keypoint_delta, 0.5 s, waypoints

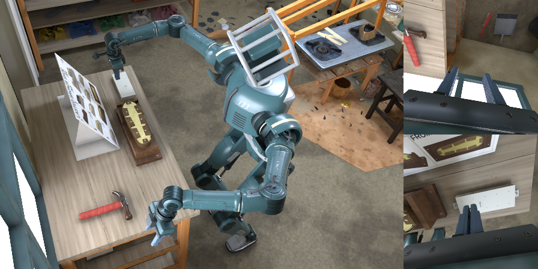R -318 1354 1468, 1 100 0, -40 1 92, 3. L -82 1275 616, -32 94 -13, 38 0 -92, 51. Base. Camera 1476, 5 77 64, 100 -7 0

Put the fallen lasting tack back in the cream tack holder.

R498548559502500496499500504 L500500500 B500500500
